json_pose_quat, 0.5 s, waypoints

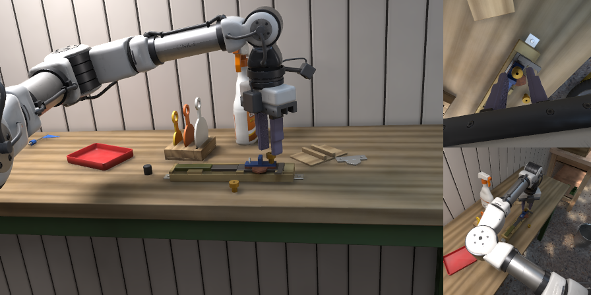R 734 153 66, 0 0 -100, 20 -98 0, 30. Base. Camera 342 -650 401, 32 88 -35, 92 -37 -9
{"arm": {"position": [0.734, 0.153, 0.066], "rotation": [0.002, -0.995, -0.099, -0.001], "gripper": 0.030}, "base": [0.000, 0.000, 0.000]}

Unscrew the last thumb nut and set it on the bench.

{"arm": {"position": [0.734, 0.153, 0.058], "rotation": [0.002, -0.995, -0.100, -0.001], "gripper": 0.009}}
